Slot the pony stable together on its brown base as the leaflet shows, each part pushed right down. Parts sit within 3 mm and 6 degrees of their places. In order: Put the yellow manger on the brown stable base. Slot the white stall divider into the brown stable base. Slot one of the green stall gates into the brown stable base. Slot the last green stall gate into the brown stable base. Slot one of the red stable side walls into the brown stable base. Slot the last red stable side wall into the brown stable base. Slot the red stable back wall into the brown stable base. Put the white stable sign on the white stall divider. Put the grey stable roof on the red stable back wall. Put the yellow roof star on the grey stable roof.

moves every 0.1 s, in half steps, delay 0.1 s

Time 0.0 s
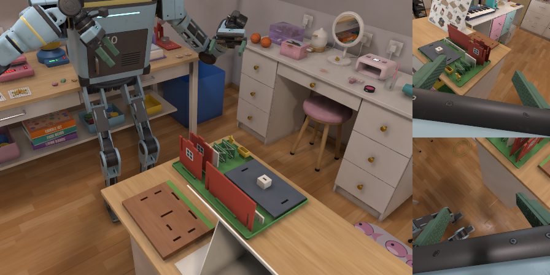C534 R422616536557582501510494401110e332607501 L521618569473532409405509531110e509654667

hold
B504499504
B514497515
B527494529
B540492541
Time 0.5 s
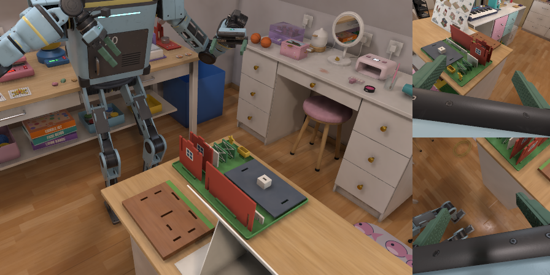C534 R425615534557582502513493401110e335607498 L524618570476532408404509528110e509654667

B550490551
B556490558
B559490561
B558490560
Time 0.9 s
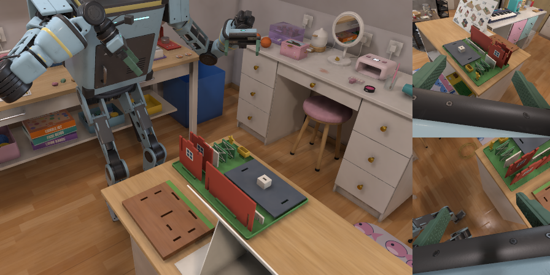C534 R453616516556582513531494405110e372607463 L542618569494532405401509510110e510654663

B552490555
B544492547
B534493536
B522495523
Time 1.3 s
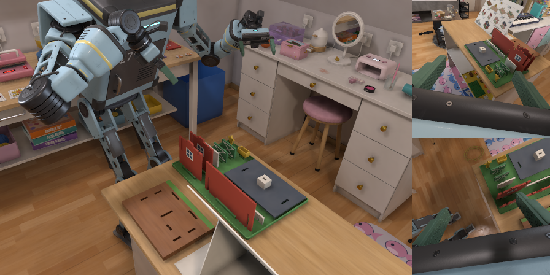C534 R476616505553582521545494411110e404607442 L557619572507532406400508495110e510654659

hold
hold
hold
hold
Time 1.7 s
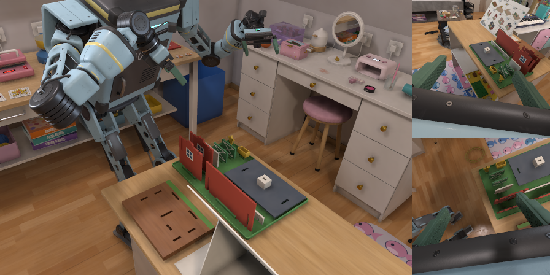C534 R478616506553582522546494412110e407607440 L558618573509532406401509494110e511654659

hold
hold
hold
hold
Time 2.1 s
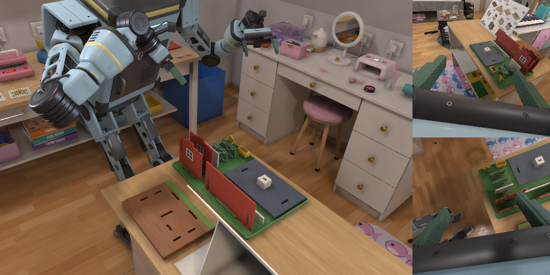C534 R478616505553582522546494412110e407607440 L558618572509532406401509494110e511654659

hold
hold
R500508500e504514502 L500508500e499498512
R500524500502500502500e514542503 L500526500500500502500e501500532
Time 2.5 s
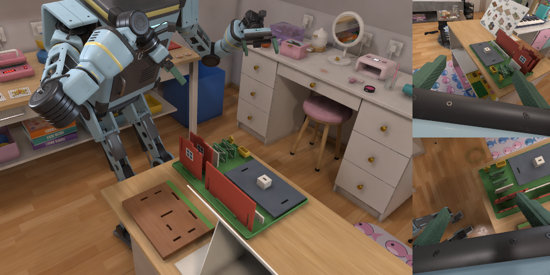C534 R478616505553582522546494412110e408608440 L558619572509532406401509493110e510654660

R500540500e524566502 L500542500502500502500e504508542
R502546500e535586507 L500546500e503516538
R504554500500500502500e531586509 L500544500e501518532
R504558498503500506500e516570505 L500538500e502520526
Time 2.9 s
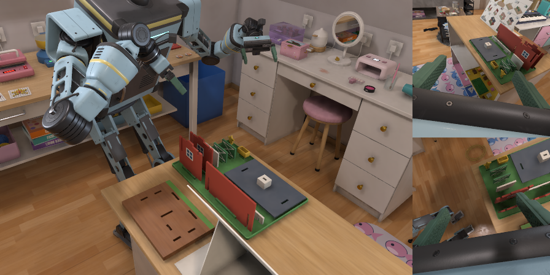C534 R479627505551583523546496412110e413625441 L558629572509533406401508494110e511657668

R502546498e512550499 L500524502498500498500e508516521
R500520500502500502500e508524497 Le506504518
L500498500
hold
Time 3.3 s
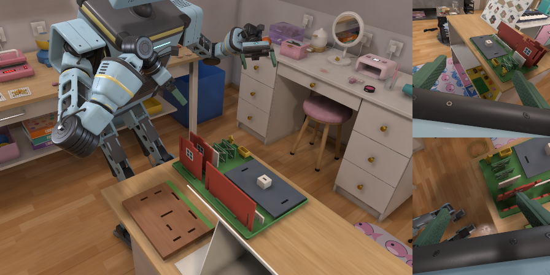C534 R479633505550583524546498411110e415632441 L558632573509532406401509494110e512658672

hold
L500502500
R502502500500500500460
R516500499500498500460
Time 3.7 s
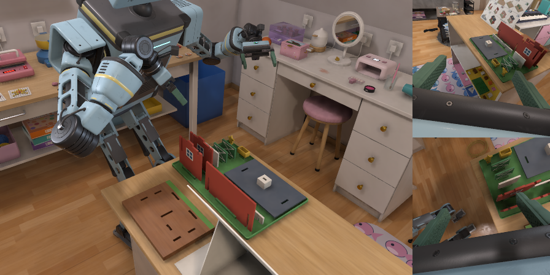C534 R479633505550583524546498411100e415632441 L558632572509532406401509494110e512658672

R534496497500498502460
R562502497498496502472
R588510496498494502500
R602518495500494502500
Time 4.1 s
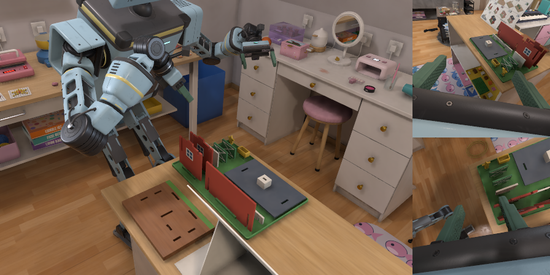C534 R492634504547584526549499413058e424632444 L558632572509532406401509493110e512658672

R604524495500494502500
R602532495498496502500
R600538497498496500500
R598544497498494500500
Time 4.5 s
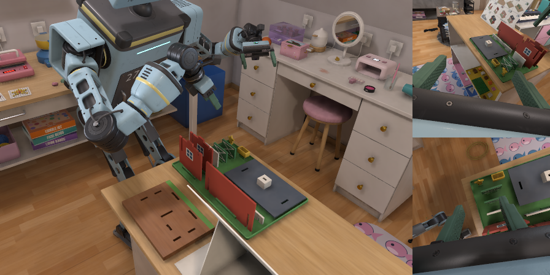C534 R515640503544585527553500415058e437634450 L558632572509532406401509493110e512658672

R596550497498494500500
R590558500500496500500
R583568503500496500500
R565582504498496500500
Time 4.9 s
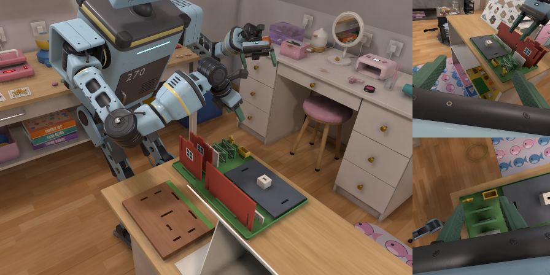C534 R534653502542586529557500418058e447636458 L558632572509532406401509493110e512658672

R547592508498496500500
R527600508
R508600505500498500500
R498576502
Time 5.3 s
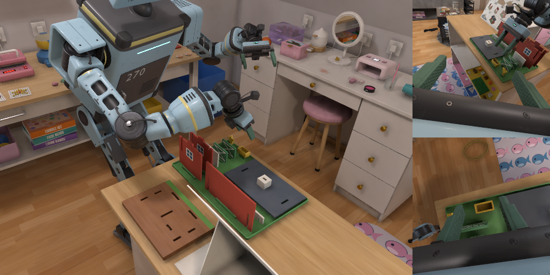C534 R541674504540587529559500419058e448644464 L558632572509532406401509494110e512658672

R498544500
R498518500
hold
R500500500
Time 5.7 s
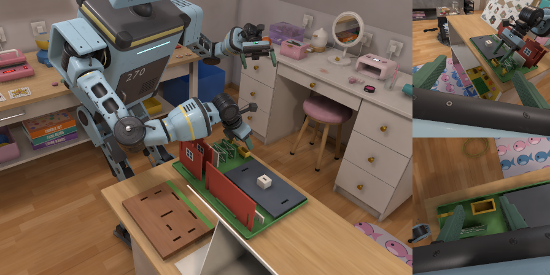C534 R541680504540587529559500419058e447646465 L558632572509532406401509494110e512658672

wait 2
Re501484490
R502498500e504462478
Re504450474
Re504448476
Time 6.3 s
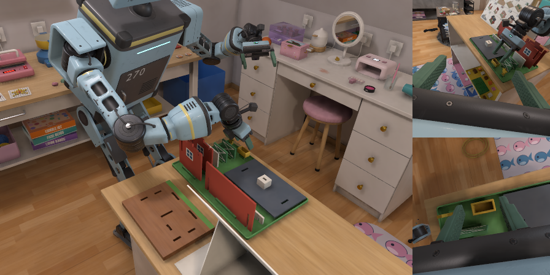C534 R541680504540587529559500419058e448640461 L558632572509532406401509494110e512658672

Re506448477
Re506448481
R500498500e507446485
Re509444489
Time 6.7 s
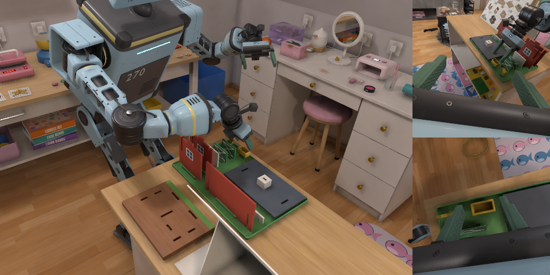C534 R541680504540587530559500419058e449628457 L558632572509532406401509494110e512658672

Re509446491
Re510446495
R500498500e510448499
R502498500498500498500e508464501
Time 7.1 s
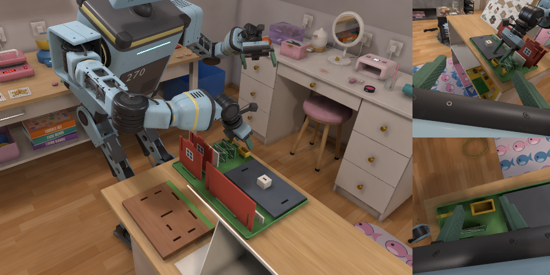C534 R541680504540587530559501419058e451616456 L558632572509532406401509494110e512658672

Re504486502
hold
hold
hold
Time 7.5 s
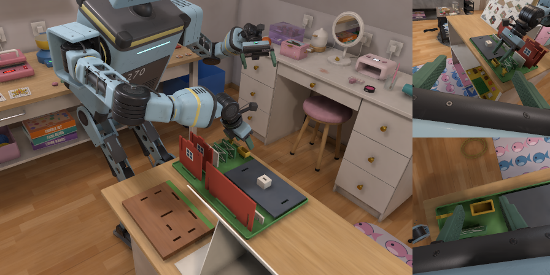C534 R541680504541587529559499419058e451614456 L558632572509532406401509494110e512658672

R500510502502498502500
R498522504
R498540504500498500500
R500550504500498500500
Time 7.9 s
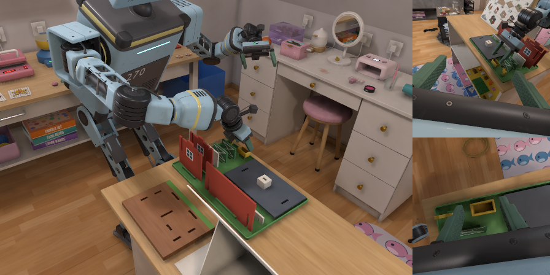C534 R541685505540587530560500420058e452617456 L558632572509532406401509494110e512658672

R500544502
R500528500
R500514500
hold
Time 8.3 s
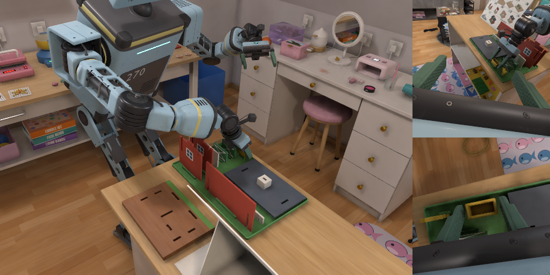C534 R541692505539587531560501420058e452621458 L558632572509532406401509494110e512658672

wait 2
R500500500500500500460
R500500500500500500460
R500500500500500500460
R500500500500500500460
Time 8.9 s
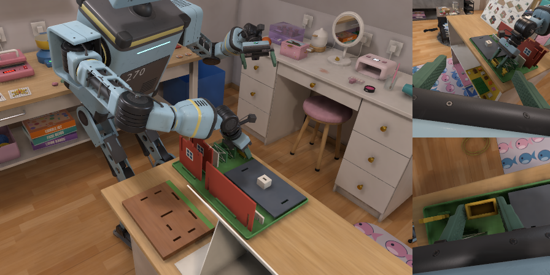C534 R541692505539587531560501420046e452621458 L558632572509532406401509494110e512658672

R500500500500500500490
R500500500500500500490
R500494500500500500490
R500486500
R498460498
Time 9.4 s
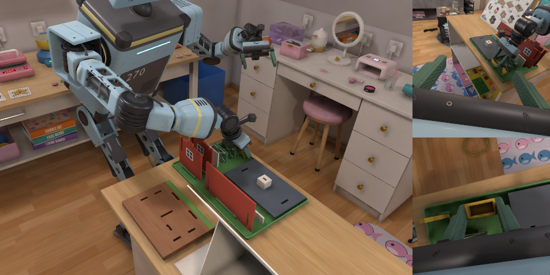C534 R541690505539587530560501420045e452621458 L558632572509532406401509494110e512658672

R495426494
R488406483
R477404468e471442470
R466414451
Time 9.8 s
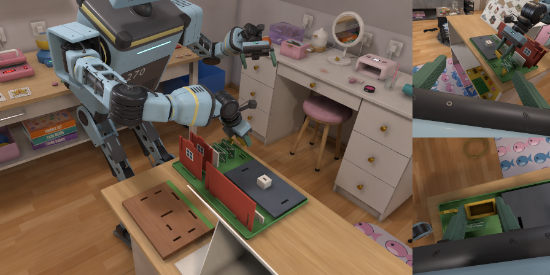C534 R538672501540587530560500420045e448610452 L558632573509532406401508494110e512658672

R456428438
R451444426
R447456420
R442466417
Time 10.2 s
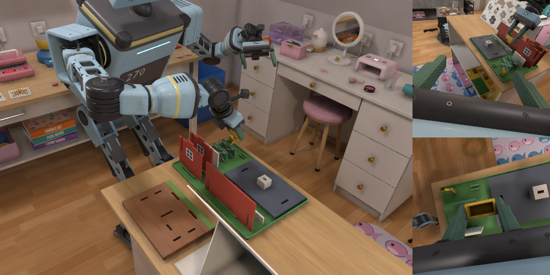C534 R527658486540587530560500420045e433604443 L558632572509532406401509494110e512659672

R440474413
R440480411500498500500e427490474
R440486413
R442490411
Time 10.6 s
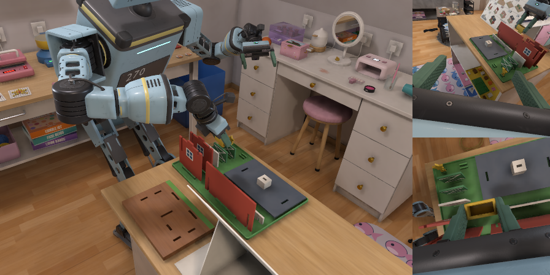C534 R514653466540587531561500421045e416603437 L558632572509532406401509494110e512658672

R440496411
R440500411
R440504411
R440510411
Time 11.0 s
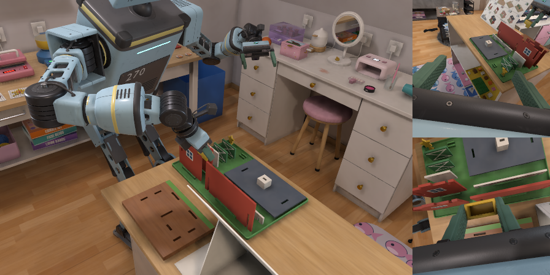C534 R502653449540586531561500421045e405605435 L558632572509532406401509494110e512658672

R440514411e454504498
R442524413
R442536417
R447552422
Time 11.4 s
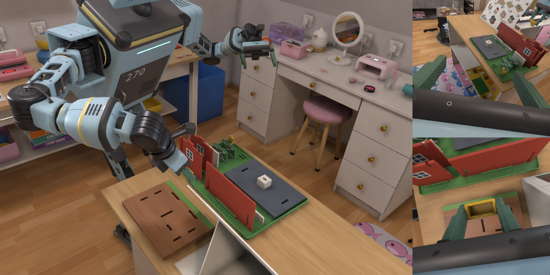C534 R487659428539586531561501421045e393608435 L558632572509532406401509494110e512658672

R456566432
R467582449
R479594468
R488582483
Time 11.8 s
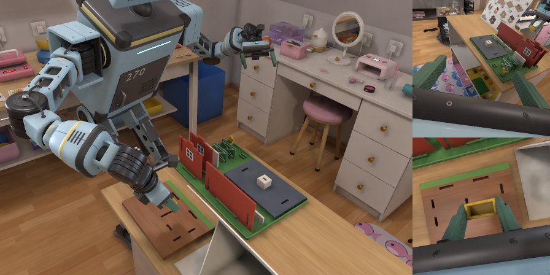C534 R479676416539586531561501421045e392615435 L558632572509532406401509494110e512658672

R495554494e506514501
R498526498
R500508500
hold
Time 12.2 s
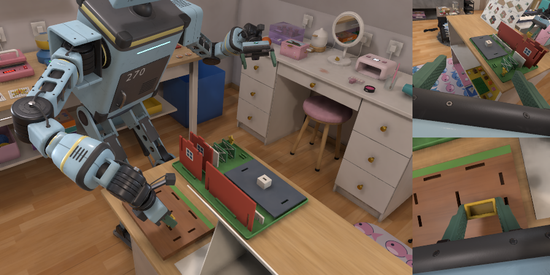C534 R479683415539586531561501421045e393617436 L558632572509532406401509494110e512658672

hold
hold
R502508502500498500500
R505516506
R504516504
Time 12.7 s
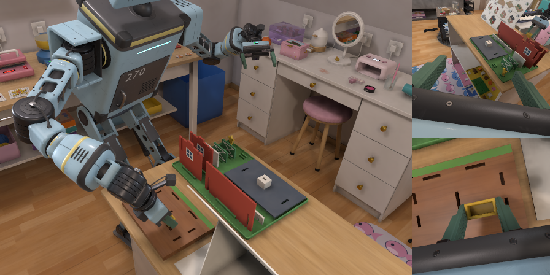C534 R479685416539586531562501421045e393617436 L558632572509532406401509494110e512658672

R502514502
R500512500
R500512500
R500514500
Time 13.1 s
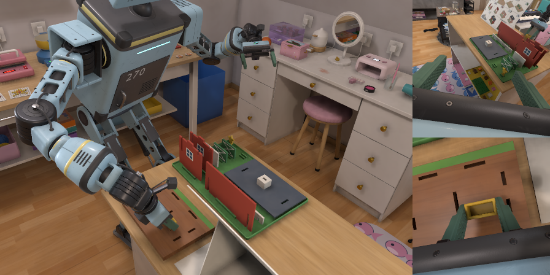C534 R479688416539586531562501421045e394619436 L558632572509532406401509494110e512658672

R500514500
R500516500
R500512500
R500506500
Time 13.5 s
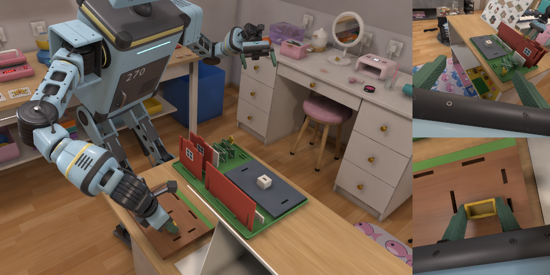C534 R479691416539586531562501421045e395620436 L558632572509532406401509494110e512658672

hold
hold
R500504500500500500513
hold
hold
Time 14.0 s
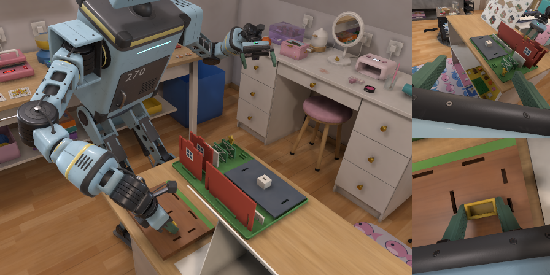C534 R479691416539586531562501421054e395620436 L558632573509532406401509494110e512658672

R500500500
R500498500
R500492500
R500484500
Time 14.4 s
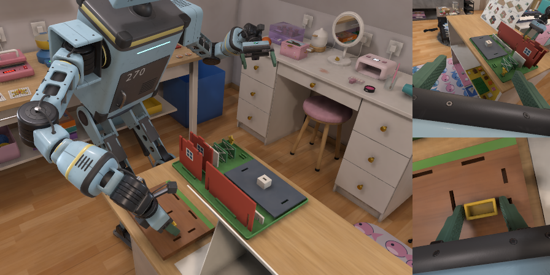C534 R479691416539586531562501421058e395620436 L558632572509532406401509494110e512658672

R500470500
R500462500
R498474500
hold
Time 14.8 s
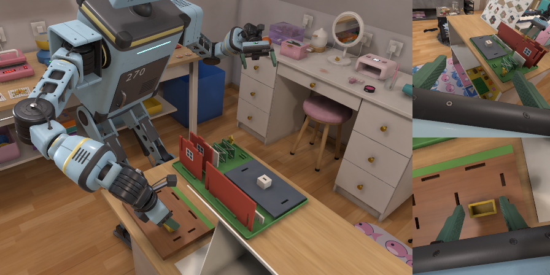C534 R479684416539586531562500421058e393617436 L558632572509532406401509494110e512658672

hold
hold
R510484503500506502465
R521470508498512502500
R542460518498522502500
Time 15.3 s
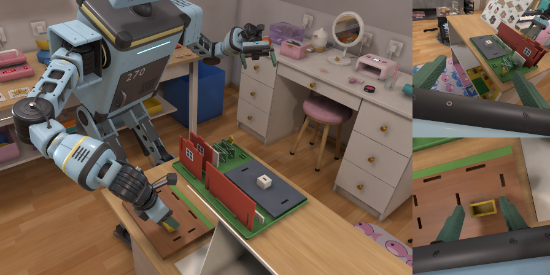C534 R481682417540587530559501419052e393616436 L558632572509532406401509494110e512658672

R559458531498532504500
R564458541497534506500e526468498
R560460543497536506500e532466497
R554462545498538504500
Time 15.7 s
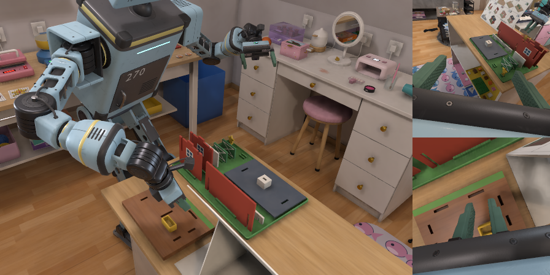C534 R493673424542589518539500408023e398610435 L558632572509532406401509494110e512659672

R549464550499538506500
R545460550501538506500
R541462553501538506500
R533464557501538506500
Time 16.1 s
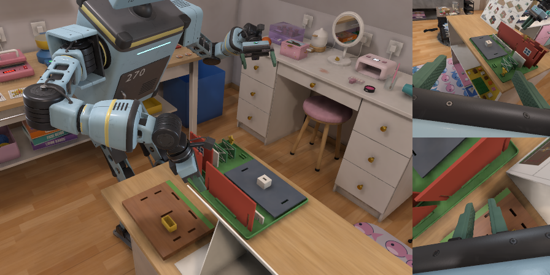C534 R504665434541591505511501401023e406604435 L558632572509532406401509494110e512659672

R529466560501538506500
R526468562501538506500
R522468566501538506500e547464514
R516470569503536506500e552462517
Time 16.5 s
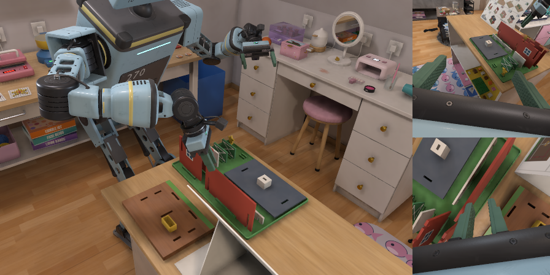C534 R509658446538592495486500401023e413599437 L558632572509532406401509494110e512659672

R512472571503536506500
R509480576503538506500
R507482578505538506500
R503490582505538506500
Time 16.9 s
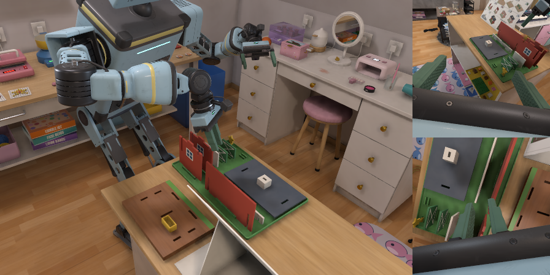C534 R513652464530594485455500411023e428591443 L558632572509532406401508493110e512658672

R499498584505538506500
R496514587505536506500
R493532585505536506500e559500535
R490560571505534506500e553516529
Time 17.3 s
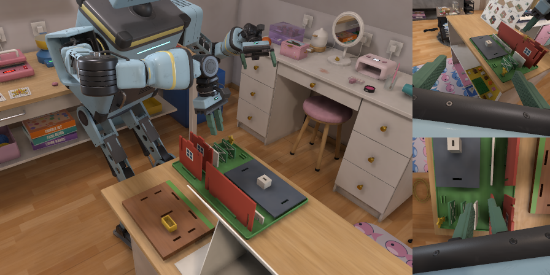C534 R513652480522596481434500424023e437589448 L558632572509532406401509494110e512658672

R488580551504528504500e542532522 Le500500498
R492580527502516502500
R497568508502506500500
R500548500
